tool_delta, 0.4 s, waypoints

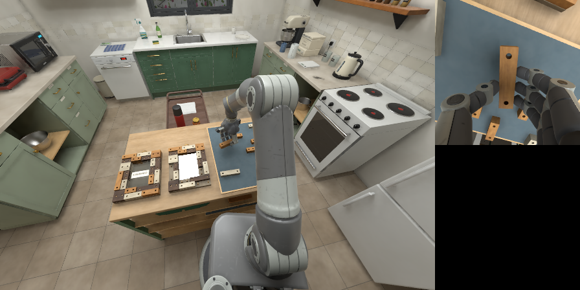R 80 719 617, 2 100 -3, -47 3 88, 24, tips 0 -25 176, 30 22 178, 0 22 178, -30 22 178. Base. Camera 815, 0 78 63, 100 0 0

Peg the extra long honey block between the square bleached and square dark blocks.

R652506498499499450485t500507498i500496499m500495499r500496499 B500500500
